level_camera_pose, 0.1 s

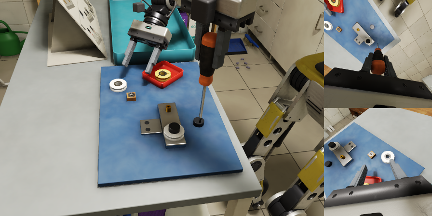R -59 458 717, -35 66 -66, -89 0 46, 64. L 90 273 461, 0 100 0, 70 0 -72, 29. Camera 530, 2 65 76, 100 -2 0
R485614429465566434411500546064 L523568365500600500570500428029

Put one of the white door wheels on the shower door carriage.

R480615427454565439420500560064 L523568365500600500570500428019
